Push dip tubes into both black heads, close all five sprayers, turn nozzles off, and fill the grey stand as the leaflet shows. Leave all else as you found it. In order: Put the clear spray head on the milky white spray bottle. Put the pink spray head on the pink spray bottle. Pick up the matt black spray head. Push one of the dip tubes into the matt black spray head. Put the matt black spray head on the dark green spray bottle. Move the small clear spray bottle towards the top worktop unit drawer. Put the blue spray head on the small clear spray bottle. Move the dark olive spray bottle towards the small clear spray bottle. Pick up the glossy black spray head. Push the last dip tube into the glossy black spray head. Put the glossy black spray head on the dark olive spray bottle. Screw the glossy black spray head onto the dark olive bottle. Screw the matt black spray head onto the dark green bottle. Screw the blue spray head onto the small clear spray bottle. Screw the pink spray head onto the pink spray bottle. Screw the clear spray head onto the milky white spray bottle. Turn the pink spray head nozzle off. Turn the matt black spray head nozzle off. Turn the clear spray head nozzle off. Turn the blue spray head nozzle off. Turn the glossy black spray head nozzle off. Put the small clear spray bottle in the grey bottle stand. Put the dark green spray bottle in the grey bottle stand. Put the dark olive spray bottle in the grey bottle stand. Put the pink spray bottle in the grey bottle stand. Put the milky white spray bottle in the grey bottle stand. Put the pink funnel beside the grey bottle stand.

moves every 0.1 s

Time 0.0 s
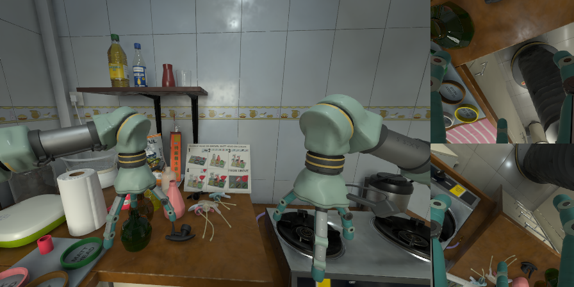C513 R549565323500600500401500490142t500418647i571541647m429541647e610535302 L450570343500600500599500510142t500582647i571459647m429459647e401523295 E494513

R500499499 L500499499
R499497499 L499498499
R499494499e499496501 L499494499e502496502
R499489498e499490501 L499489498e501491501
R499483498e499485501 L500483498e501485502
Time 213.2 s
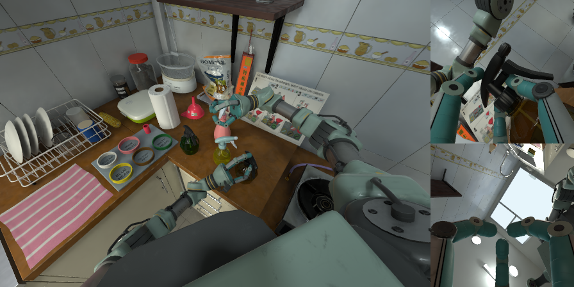C549 R496593368410498457543501410016t500484633i514508632m486508633e584587332 L532633343587463531546541421042t500514649i530479654m470477653e448625269 E478549

L500503499500500501500
hold
hold
hold
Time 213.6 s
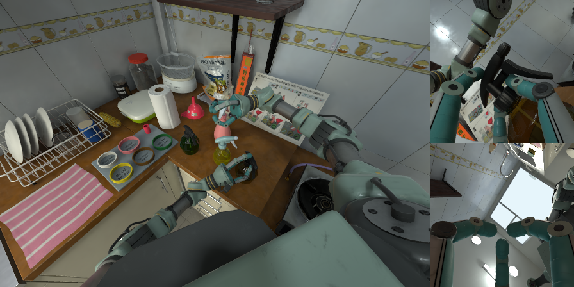C549 R497593368410498457543501410016t500484633i514508632m486508633e584587332 L533633343588463531545541421042t500514649i530479654m470477653e448625269 E478549

L500502499t500495498i497505499m507508498
L500503500t500498500i499502500m502503500
L499504500t500501500i501500500m499500500
L499505500t500501499i501499499m497499500
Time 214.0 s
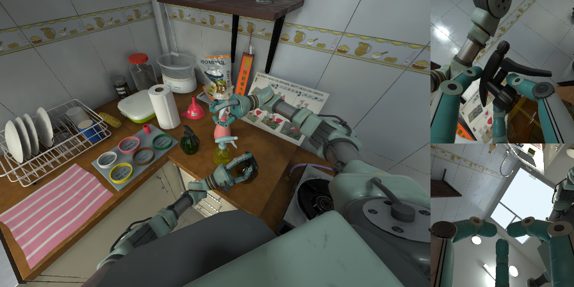C549 R497593368410498457543501410016t500484633i514508632m486508633e584587332 L533634343588463531545541421045t500515650i532478654m471476653e449625270 E478549

L499506501t500502499i501499499m495499499
L499505501t500503499i501499499m495498499
L498504500t500512498i496503496m495502497
Lt500520497i497504493m491501495
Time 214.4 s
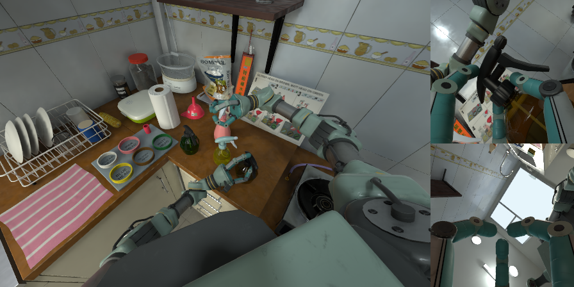C549 R496593369410498457543501410016t500484633i514508632m486508633e584587332 L533636344588463531545541421055t500524648i537477652m470475650e451624271 E478549

Lt500517498i496504491m490501494
Lt500509499i495505492m490501494
Lt500502500i495505494m493504496
Lt500499500i496504497m496505498
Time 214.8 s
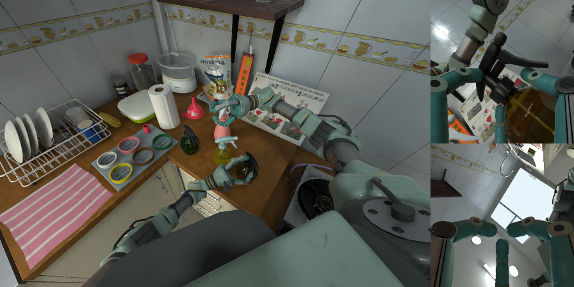C549 R496593368410498457543501410016t500484633i514508632m486508633e584587332 L533636344588463531545541421063t500537646i532482642m462476644e451624271 E478549

Li497503499m497506500
Li498502501m498506501
Ri500501501 Li498502502m499506501
Rt500491507i508505507m492505507 Li499501502m499506501
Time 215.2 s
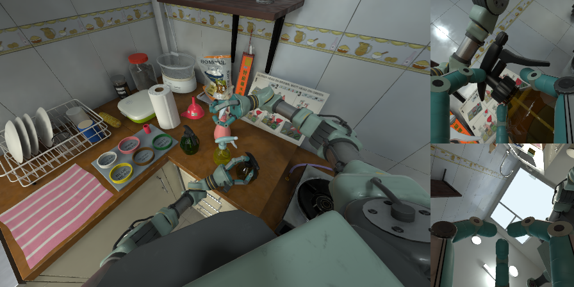C549 R497593368410498457543501410017t500483633i514508633m486508633e584587332 L533636344588463531545541421059t500536646i530484643m462479644e451624271 E478549

Rt500472515i526515516m474515516 Li500499503m500505502
Rt500452515i545526515m455526515
Rt500448506i546526506m454526506 Li501498502
Ri530517499m471517499 Li501498502m499504501
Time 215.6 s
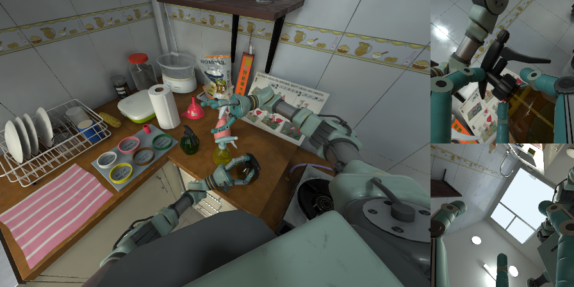C549 R497593368410498457543501410125t500430649i561535650m439535650e584587332 L533636344588463531545541421059t500536646i531483646m463480646e451624271 E478549

Rt500481496i516509496m484509496 Lm500503501
Rt500493498 Li500499500
hold
Rt500499500
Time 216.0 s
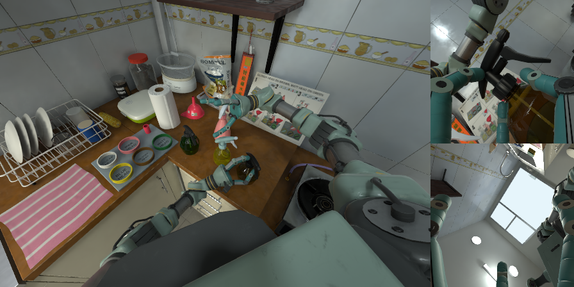C549 R497593368410498457543501410142t500418646i570541647m430540647e584587332 L533636344588464531545541421059t500536646i531482647m464481647e451624271 E478549

Lm500502499
R501499497503500499500t500508500i495497500m505497500 L496498496
R506502493511499495500t500513500i489494500m511494500 L486498493m500501499
R512504490519499492500t500512500i490494500m510494500 L474498489
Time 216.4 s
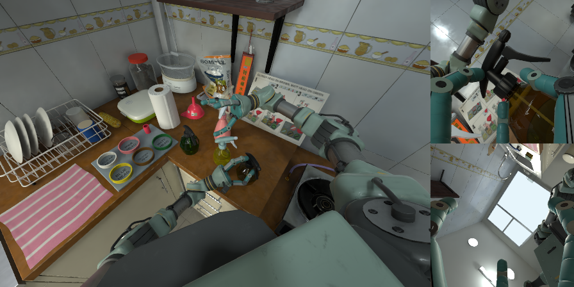C549 R498594367410503457543506410128t500428647i562536647m437536647e585586331 L530636343588464531545541421059t500536646i531482647m464481646e449624270 E478549

R516506488525498489500t500508500i491495500m510495500 L466497486
R517506486527497488500t500506500i490494500m510494500 L460493484m500499500
R517507486527495487500t500504500i490494500m510494500 L453487481m502499500e452509477
R517507487527494487500t500505500i490494500m510494500 L445480478m504500500
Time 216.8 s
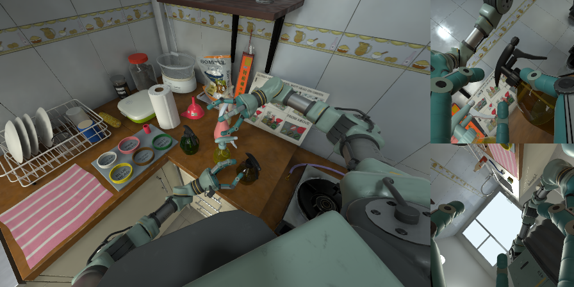C549 R504597364414528458549526417105t500436647i551529647m449529647e593580330 L517634338588464531545541421059t500536646i531482647m465481646e435628264 E478549

R517507488526493487500t500507500i490494500m510494500 L440476475m504501500
R517508487526492487500t500508500i490494500m510494500 L438474474
R517507487526491487500t500509500i496498500m504498500 L438473474
R517508486525490487500t500509500i496498500m504498500 L439473475
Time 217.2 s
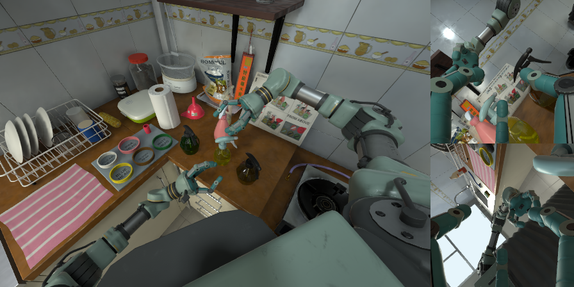C549 R509601361422550462559540430085t500445647i542524647m458524647e600573328 L499627331588464532545541421056t500536646i531482647m468482646e414628253 E478549

R517508487524489487500t500509500 L439472474
R517508487524488486500t500499500i499499500m501499500 L439473475
R517508487523486486500t500505499i488493498m512493498 L439473475
R516507487522485485500t500504500i499499500m501499500 L439473475
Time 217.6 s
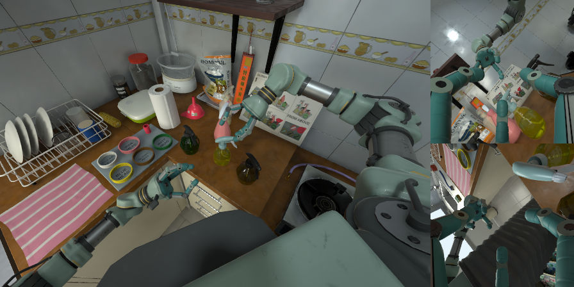C549 R516605357438573471576546455070t500452647i535520646m465520646e604568326 L476617322588464532545541421056t500536646i531482647m468482646e396622243 E478549

R516508486520484485500t500509499i492495499m508495499 L439473474
R516508486520484484500t500502500i504503500m495503500 L439473474e463476469
R516508486519483484500 L439473474
R516508487518483483500 L439473474
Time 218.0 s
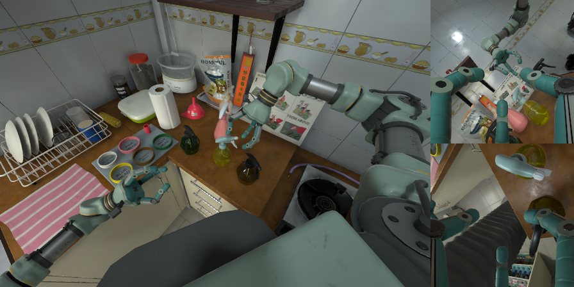C549 R522608353455587478589540477070t500456646i536521646m463521646e606563326 L458610315588464532545541421056t500536646i531482647m468482646e382614232 E478549

R516509487517482483500t500499500 L439473475
R516509487516482482500 L439473475
R516509487515481482500 L439473475
R516509487514481481500 L439473475
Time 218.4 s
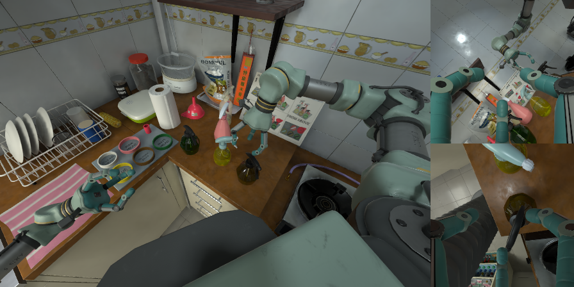C549 R529613349480598490598520507074t500455646i538523646m461522646e605560327 L434600306588464531545541421056t500536646i531482647m468482646e372603222 E478549

R516509487512481481500 L439473475
R514508488510482483500 L445476478
R510505491507488488500 L464483484
L483491492
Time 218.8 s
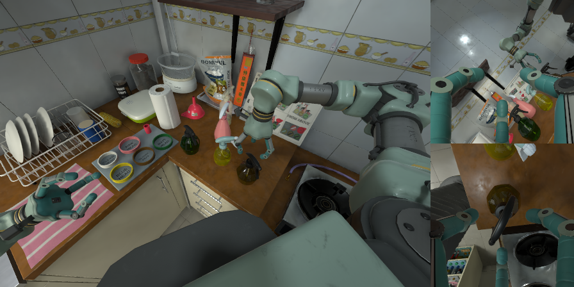C549 R534615346499600500597501526074t500455646i538523646m461522646e603557329 L418593300588464532545541421056t500536646i531482647m468482646e366593214 E478549

hold
hold
hold
hold
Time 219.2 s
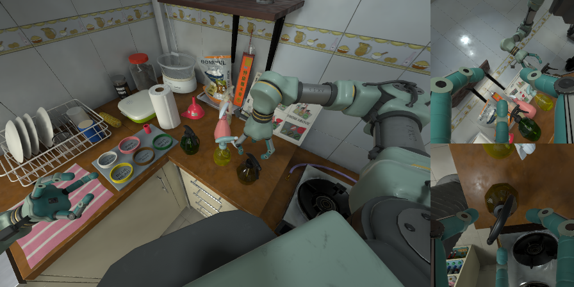C549 R534616346500600500596500526074t500455646i538523646m461522646e602557329 L417593299588463531545541421056t500536646i531482647m468482646e366592214 E478549

hold
hold
L502500499
hold
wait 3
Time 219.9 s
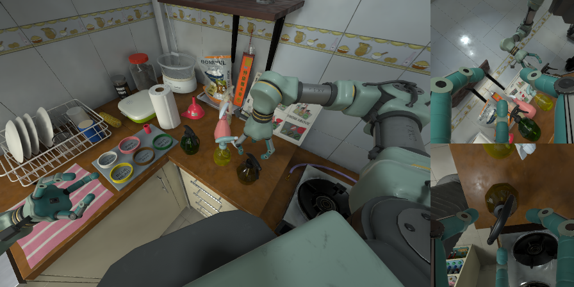C549 R534616346500600500596500526074t500455646i538523646m461522646e602557329 L418593299588463531545541421056t500536646i531482647m468482646e366593214 E478549

R502515497500496500500
R504531496500493500500
R504541496500493500500
R504540497500495500500
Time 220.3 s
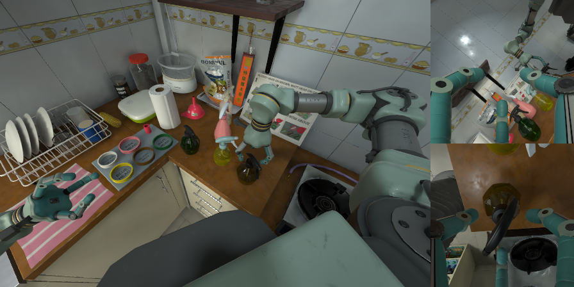C549 R535625345500600500595500532074t500455646i538523646m461522646e603560329 L418593299588463531545541421056t500536646i531482647m468482646e366593214 E478549

R502534498
R501527499
R500516499
R500507499
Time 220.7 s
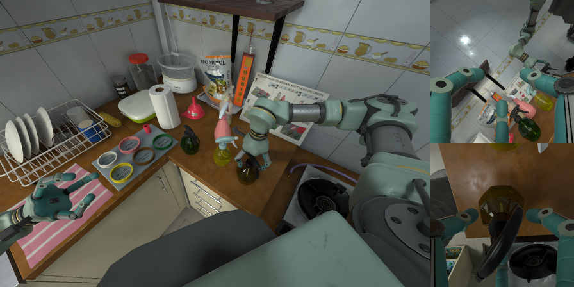C549 R535634345500600500594500534074t500455646i538523646m461522646e603565328 L418593299588463531545541421056t500536646i531482647m468482646e366593214 E478549

hold
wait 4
R501499500
hold
R501499500
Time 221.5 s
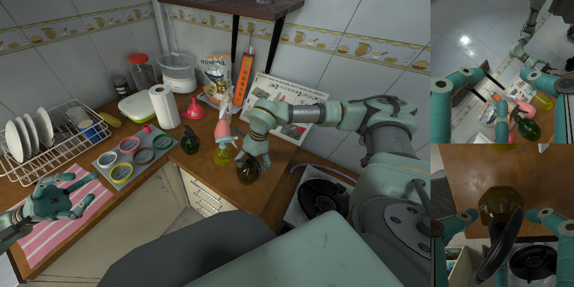C549 R535635345500600500594500534074t500455646i538523646m461522646e603565328 L418593299588463531545541421056t500536646i531482647m468482646e366593214 E478549

hold
hold
Rt500505500i496497500m504498500
hold
Rt500505500
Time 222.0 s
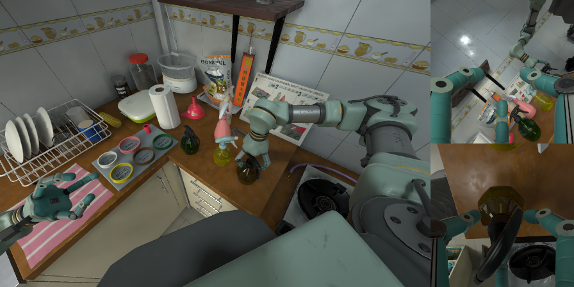C549 R535635345500600500594500534066t500459647i535520646m464521646e603565328 L418593299588463531545541421056t500536646i531482647m468482646e366593214 E478549

Rt500505500i496498500m504498500
Rt500505500i496498500
Rt500505500m504498500
Rt500505500i496498500m504498500
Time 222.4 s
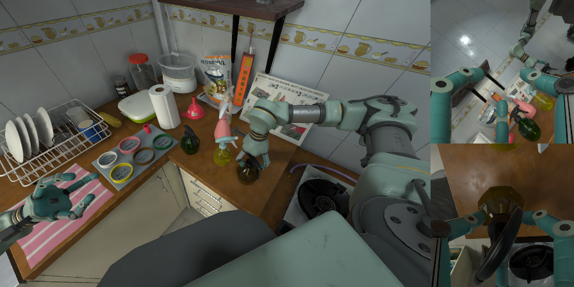C549 R535635345500600500594500534057t500465647i532518646m467519646e603565328 L418593299588463531545541421056t500536646i531482647m468482646e366593214 E478549

Rt500505500i496498500m504498500
Rt500505500m503498500
Rt500505500i497498500m503498500
Rt500505500i497498500m503498500
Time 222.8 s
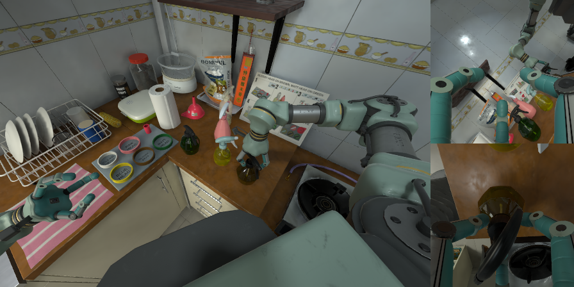C549 R535635345500600500594500534048t500471646i528516646m471517646e603565328 L418593299588463531545541421056t500536646i531482647m468482646e366593214 E478549

Rt500505500i497498500m503498500
Rt500505500i497498500m503498500
Rt500499500i497498501m503498501
Rt500498500i497498501m503498501
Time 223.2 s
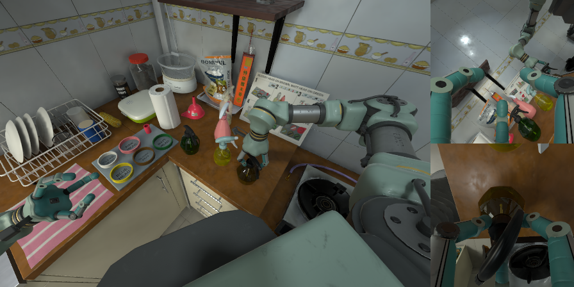C549 R535635345500600500594500534040t500474647i524514647m475515647e603565328 L418593300588463531545541421056t500536646i531482647m468482646e366593214 E478549

Ri496498500m504498500
Ri495497500m505497500
Ri495497500m501500500
Rt500501499i499499499m502499499
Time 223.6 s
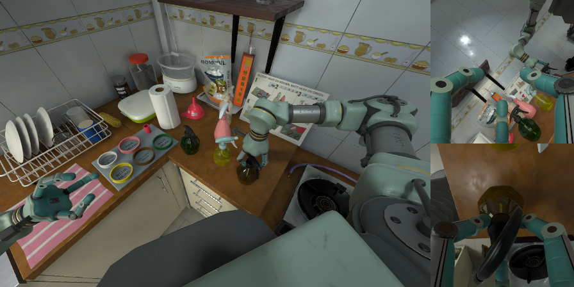C549 R535635345500600500594500534036t500473647i521512647m477513647e603565328 L418593299588463531545541421056t500536646i531482647m468482646e366593214 E478549

Rt500508498i491495496m510495496
Rt500513495i485491492m516491492
Rt500511496i486492493m514492493
Rt500511496i485492493m516491493
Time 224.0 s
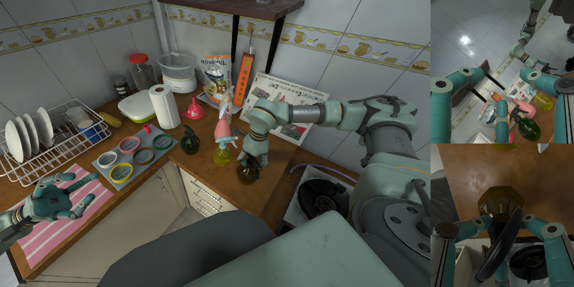C549 R535635345500600500594500534033t500475646i520511646m478513646e603565328 L418593299588463531545541421056t500536646i531482647m468482646e366593214 E478549

Rt500511496
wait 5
R501500499
R501502499
R501503499
R500504499500504500500t500512495i484492492m517491492
R500504499500521500500t500514494i482491491m519490491
